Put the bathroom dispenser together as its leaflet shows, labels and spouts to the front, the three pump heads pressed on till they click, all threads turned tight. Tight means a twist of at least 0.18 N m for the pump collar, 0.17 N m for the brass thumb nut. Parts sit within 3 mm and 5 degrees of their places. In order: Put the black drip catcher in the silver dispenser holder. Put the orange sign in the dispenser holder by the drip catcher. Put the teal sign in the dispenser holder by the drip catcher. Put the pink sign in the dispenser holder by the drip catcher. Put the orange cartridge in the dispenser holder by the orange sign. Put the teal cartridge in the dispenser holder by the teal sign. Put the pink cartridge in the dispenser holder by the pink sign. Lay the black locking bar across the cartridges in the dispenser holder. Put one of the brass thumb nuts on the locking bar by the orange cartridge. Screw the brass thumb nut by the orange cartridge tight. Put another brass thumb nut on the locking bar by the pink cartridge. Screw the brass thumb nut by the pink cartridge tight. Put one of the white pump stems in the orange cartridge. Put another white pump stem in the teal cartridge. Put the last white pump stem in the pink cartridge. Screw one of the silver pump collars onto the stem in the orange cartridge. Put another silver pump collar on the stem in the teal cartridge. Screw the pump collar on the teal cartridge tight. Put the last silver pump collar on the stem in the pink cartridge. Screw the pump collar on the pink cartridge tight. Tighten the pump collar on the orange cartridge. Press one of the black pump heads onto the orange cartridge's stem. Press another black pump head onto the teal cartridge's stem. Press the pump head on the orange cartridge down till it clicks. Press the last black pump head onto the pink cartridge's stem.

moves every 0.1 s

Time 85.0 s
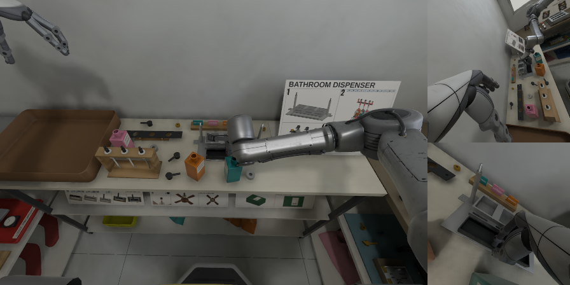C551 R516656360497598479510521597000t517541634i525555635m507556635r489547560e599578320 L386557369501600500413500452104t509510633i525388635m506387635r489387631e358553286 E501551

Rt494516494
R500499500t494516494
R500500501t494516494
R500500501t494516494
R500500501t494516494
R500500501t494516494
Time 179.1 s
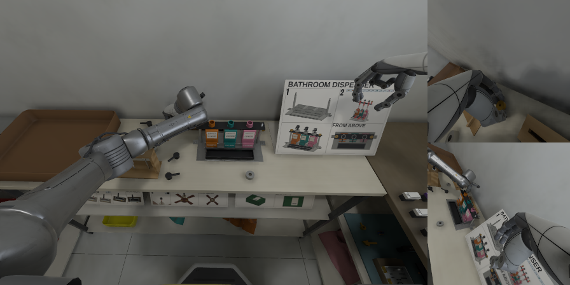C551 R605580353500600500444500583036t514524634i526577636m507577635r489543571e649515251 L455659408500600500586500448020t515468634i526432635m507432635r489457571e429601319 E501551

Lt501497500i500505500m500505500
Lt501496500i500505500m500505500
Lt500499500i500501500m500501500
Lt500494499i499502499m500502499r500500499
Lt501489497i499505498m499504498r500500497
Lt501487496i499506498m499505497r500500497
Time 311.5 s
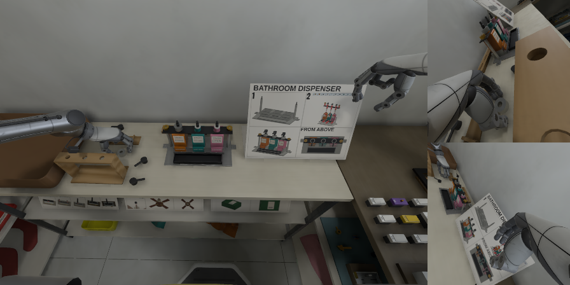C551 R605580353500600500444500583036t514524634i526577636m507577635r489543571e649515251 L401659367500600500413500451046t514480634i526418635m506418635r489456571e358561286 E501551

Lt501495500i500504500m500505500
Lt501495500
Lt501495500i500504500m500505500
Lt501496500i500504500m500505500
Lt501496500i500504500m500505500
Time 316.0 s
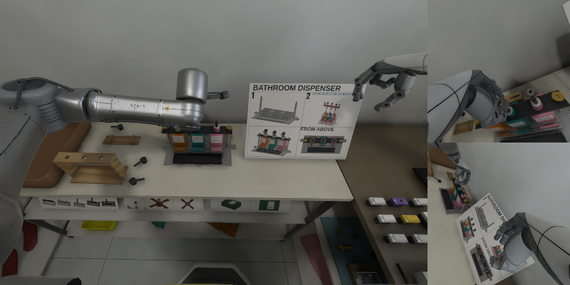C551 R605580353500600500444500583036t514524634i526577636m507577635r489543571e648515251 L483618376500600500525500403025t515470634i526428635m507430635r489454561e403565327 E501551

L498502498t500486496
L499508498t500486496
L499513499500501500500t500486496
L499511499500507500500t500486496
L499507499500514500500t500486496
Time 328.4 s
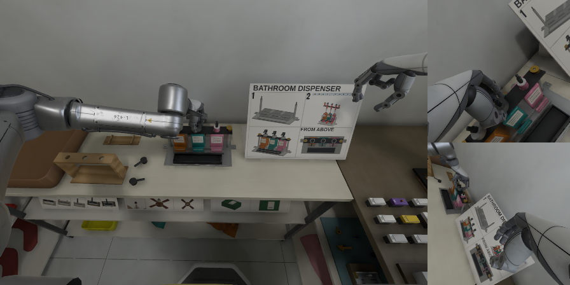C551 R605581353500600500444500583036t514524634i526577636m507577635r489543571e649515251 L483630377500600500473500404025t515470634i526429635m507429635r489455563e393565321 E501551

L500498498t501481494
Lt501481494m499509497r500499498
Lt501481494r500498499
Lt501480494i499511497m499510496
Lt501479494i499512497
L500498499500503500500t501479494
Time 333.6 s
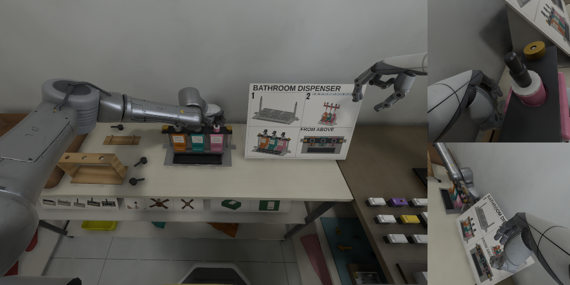C551 R605581353500600500444500583036t514524634i526577636m507577635r489543571e648515251 L500656399500600500428500430046t514480634i525419636m506418635r489457571e418569331 E501551

L499508499
L499506498
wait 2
L499499499
hold
Lt500498500i500502500m500501500
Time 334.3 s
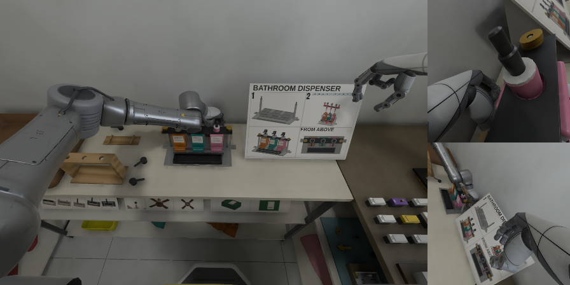C551 R605580353500600500444500583036t514524634i526577636m507577635r489543571e648515251 L500659399500600500428500430046t514480634i525419636m506418635r489457571e419571330 E501551

Lt501495500i500506500m500504500
hold
Lt501496500i500506500m500504500
Lt501496500i500506500m500504500
Li500506500m500504500
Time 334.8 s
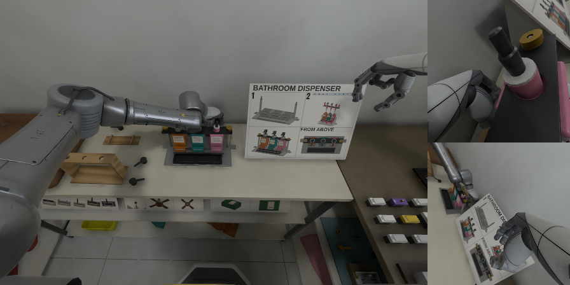C551 R605581353500600500444500583036t514524634i526577636m507577635r489543571e648515251 L500659399500600500428500430032t515474634i525428636m506424635r489457571e419571330 E501551

Lt501496500i500506500m500504500
Lt500501500i500501499m500504500
Lm500504500
Lm500504500
Li500499500m501504500
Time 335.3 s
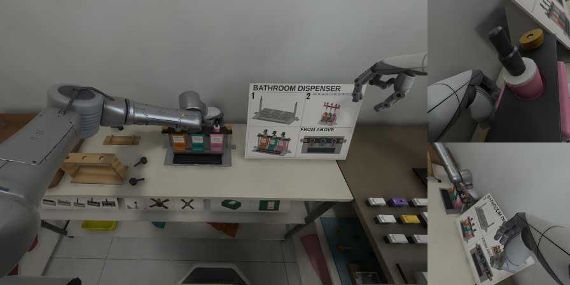C551 R605581353500600500444500583036t514524634i526577636m507577635r489543571e648515251 L500659399500600500428500430029t514475634i525429635m506430635r489457571e419571330 E501551

Lm501504500
Lt500497500m500501500
Lt501492499i500502500m499501499r500500499
Lt501491498m499502498r500500497
Lt501492498i500504499m500505498
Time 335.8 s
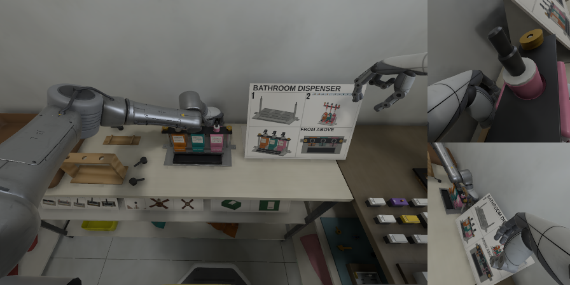C551 R605580353500600500444500583036t514524634i526577636m507577635r489543571e648515251 L500659399500600500428500430027t515472634i526429635m506430635r489457569e419571330 E501551

Lt501492498i499505499m500506498r500500497
Lt501491499m500507498r500500497
Lt501489498i499505499r500500497
L499498498t501489498r500500497
L499493498t501489498r500499497
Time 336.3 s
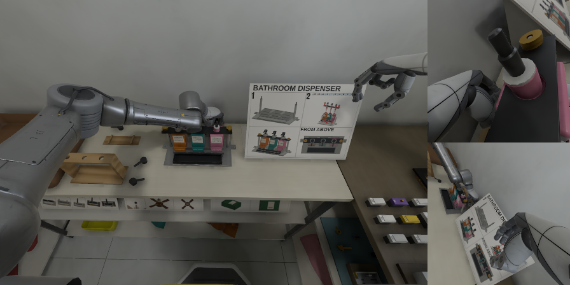C551 R605581353500600500444500583036t514524634i526577636m507577635r489543571e648515251 L500659399500600500428500430026t515472634i525430635m507431635r489456564e419571330 E501551

L499485498t501489498r500499497
L499475495t501489498
L498466492500499500500t500489498r500499498
L498457489t501488497e487473502
L497452487500498500500t501487496i499506498m500507497r500499499e487467502
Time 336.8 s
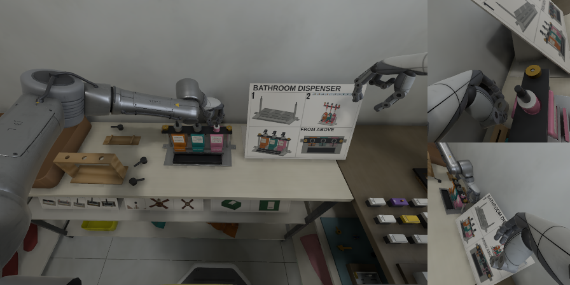C551 R605580353500600500444500583036t514524634i526577636m507577635r489543571e649515251 L500642395500600500429500429025t515472634i525430635m507431635r489455561e413563331 E501551

L498449486500498500500t501485496m500508497r500498499
L498448486499497500500t501485496i499507498
L499449485499495500500t501485497
L500452484499493500500t501485497
L503467482499485500500t501485497e499483500
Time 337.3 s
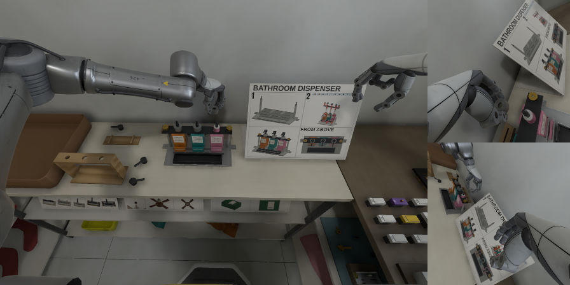C551 R605581353500600500444500583036t514524634i526577636m507577635r489543571e649515251 L500616388500600500437501422025t515472634i525430635m507431635r489453560e405547329 E501551

L505484480499477501500t501485496
L505499478500476501500t500485496
L504507477500478500500t500485496
L501511481500484500500t500485496
L500509487500489500500t500485496
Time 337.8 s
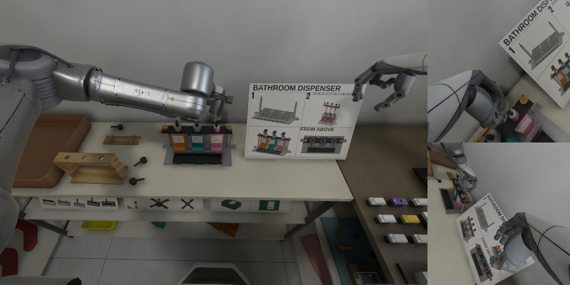C551 R605580353500600500444500583036t514524634i526577636m507577635r489543571e648515251 L502617378500600500470501405025t515472634i525430635m507431635r489453560e407550330 E501551

L500505492500494500500t500485496
Lt500488497i499505499
L499500499t500490498i500504499m500506498
Lt500490498
Lt500490498
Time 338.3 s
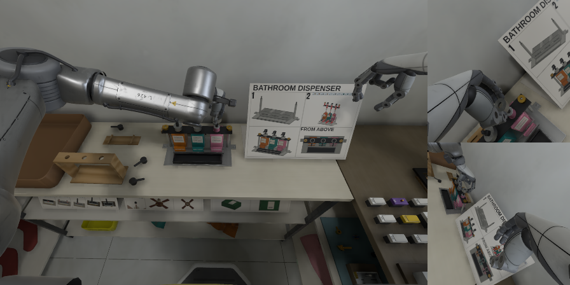C551 R605580353500600500444500583036t514524634i526577636m507577635r489543571e648515251 L502618377500600500473500404026t515472634i526430635m507431635r489453560e409552331 E501551

Lt500490498i499504499
Lt500489498
L498500498t500489498
L498505498t500489498
L498511499t500489497
L499513499500502500500t500489497
L499509499500506500500t500490497
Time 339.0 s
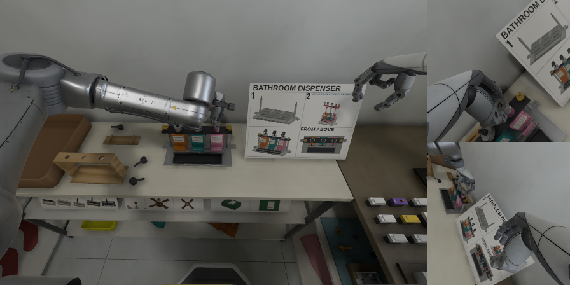C551 R605580353500600500444500583036t514524634i526577636m507577635r489543571e648515251 L502622377500600500472500404026t515472634i526430635m507431635r489453560e408554330 E501551

L499506498500510500500t500490498
L499506498500511500500t500490498e497499499
L499507499500510500500t500490498e497498499
L499504500500510499500t500489498
L499502500500511499500t500489498
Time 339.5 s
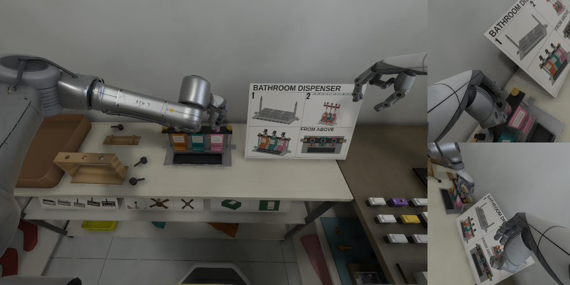C551 R605580353500600500444500583036t514524634i526577636m507577635r489543571e648515251 L502626377500600500455500411026t515472634i526430635m507431635r489453560e406554329 E501551

L499501499500514500500t500489498
L499501499500516500500t500489497m499507497
L499501499500517499500t500489497
L498501499500516499500t500487497i499505499m500508497
L499501499500516500500t500486496i499506498m500508497
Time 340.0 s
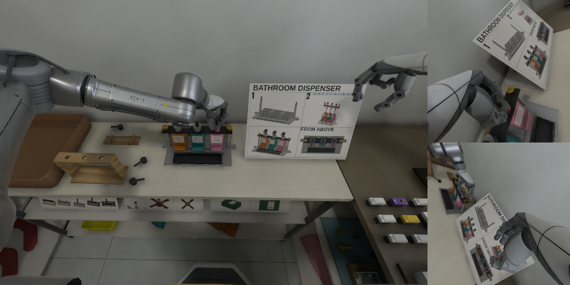C551 R605580353500600500444500583036t514524634i526577636m507577635r489543571e648515251 L502627377500600500433500426025t515472634i526430635m506431635r489453560e404551329 E501551

L499501499500517500500t500485496i499507498
L499501499500517500500t500485496e506482503
L499501499500516500500t500485497
L499501499500516500500t500485497
L499500499499516499500t500485496
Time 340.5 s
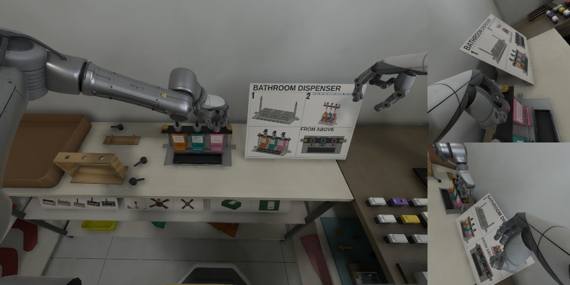C551 R605580353500600500444500583036t514524634i526577636m507577635r489543571e649515251 L502629377500600501412500452025t515472634i526430635m507431635r489453560e407542330 E501551

L499500499499515500500t500485496
L499500499500510500500t500485496e518478504
L499499499500505500500t500485496
Lt500485496m500508497
Lt500485496
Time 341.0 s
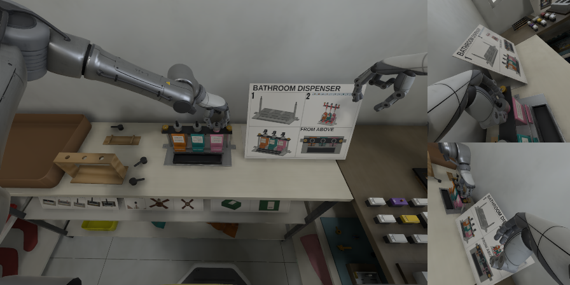C551 R605581353500600500444500583036t514524634i526577636m507577635r489543571e648515251 L502629377500600500406500467025t515472634i526430635m507431635r489453560e412533331 E501551

Lt500485496
L499499498500499500500t500492498i499503499m500504498
L499498497501498500500t500501500i500501500m499500500
L499497497501496500500i500499500m500499500
L498497497500492500500
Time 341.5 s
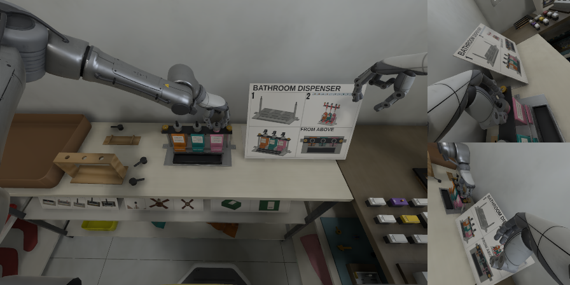C551 R605581353500600500444500583036t514524634i526577636m507577635r489543571e648515251 L502628377500600500407500464028t515474634i526429635m506430635r489453560e411534331 E501551

L498499496499483500500t500501500i500499500m500499500
L499501497500471500500i500499500
L499501498501462500500t499503500i500496500m500497499
L499500499501458500500t500502500
L500500499501457499500i500498500e510529502
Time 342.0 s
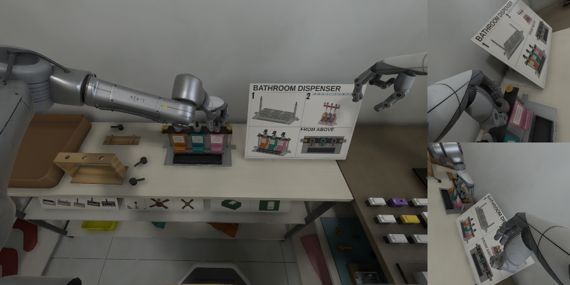C551 R605580353500600500444500583036t514524634i526577636m507577635r489543571e649515251 L502628376500600499439499421034t514476634i526425635m507426635r489453560e405552329 E501551

L501500498501458500500i500499500m500499500r500501502
L500500498500462501500m500498500r500502505
L500500498500468501500r500501506
L493500494501479501500t500499500i500499500r500501506
L481500487501491501500r500501505e491501497
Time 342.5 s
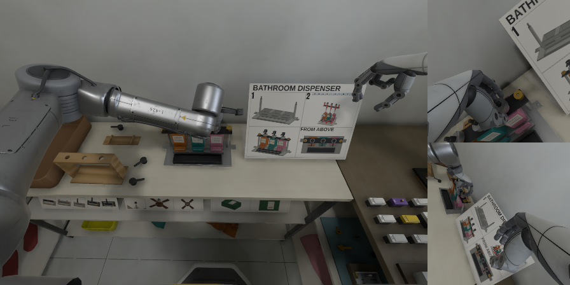C551 R605581353500600500444500583036t514524634i526577636m507577635r489543571e648515251 L502628376501600500494500400036t514476634i526424635m507424635r489455566e413560331 E501551

L485500485r500502504e490499497
L505501490i498505499e509500503
L524501494499500500500i499508499
L532501495i499512499
L525500503i499514499m501503500
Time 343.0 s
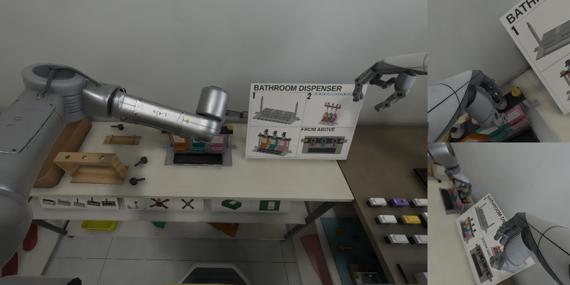C551 R605580353500600500444500583036t514524634i526577636m507577635r489543571e649515250 L503628373500600501500501400042t514475634i526417636m506417636r489457570e418560332 E501551

L508500518i499507499m501510499
L487499523i500499500m500508499
L471500514i501496500m500502499r500500501e481495496
L469500496m500499500
L475500479
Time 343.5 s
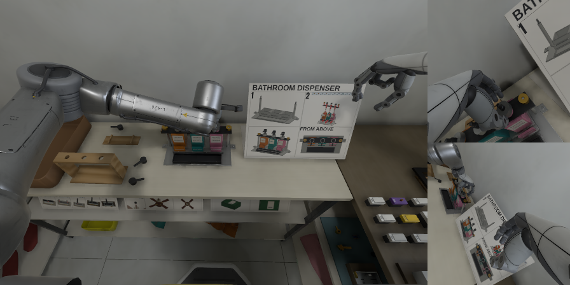C551 R605580353500600500444500583036t514524634i526577636m507577635r489543571e648515251 L499629379500600500499500400038t514479634i526424635m507425635r489457571e412559331 E501551

L493500473t501495499
L513500484t500499500
L528500493e527501508
L534500494i500509499
L525500502i499511499
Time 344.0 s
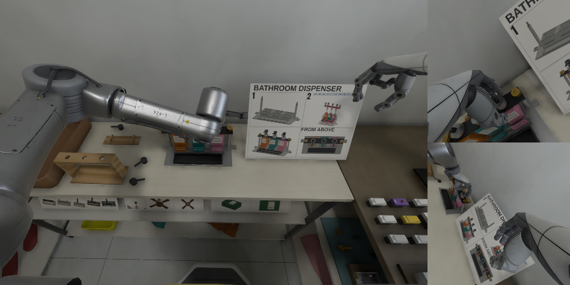C551 R605580353500600500444500583036t514524634i526577636m507577635r489543571e649515250 L505629372500600500500500400041t514475634i526421635m506414637r489457571e418561332 E501551

L507500518m501511498
L487499524i500500501m500508498
L471499515m500502500
L472500504i500498500m500499500e479495495
L483500502t501492499e491497498
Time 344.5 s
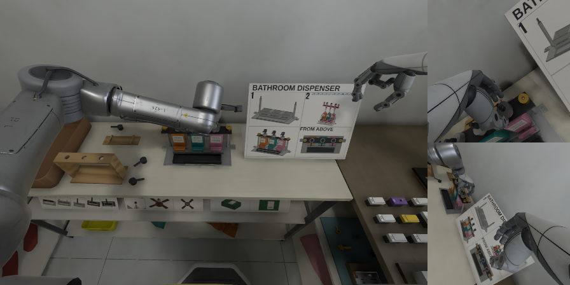C551 R605580353500600500444500583036t514524634i526577636m507577635r489543571e648515251 L500629380500600500499500400042t513482635i525424636m507425635r489457571e413560332 E501551

Lt501492499i500499500
Lt501494499
hold
L497499491t501494499
L492499476t501494499
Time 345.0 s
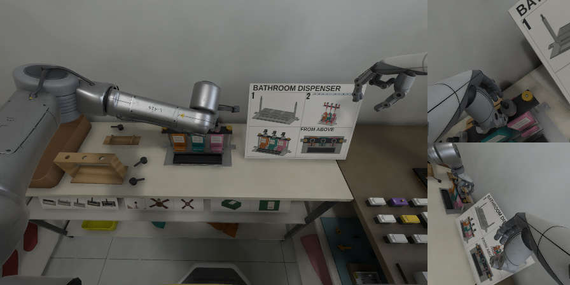C551 R605580353500600500444500583036t514524634i526577636m507577635r489543571e648515251 L498629379500600500499500400035t514475634i525423636m507424635r489457571e412560331 E501551

L497499473
L512500484t500502501
L526500493t499503501i500505499e526500508
L533500495i501511498
L525500503i500513498
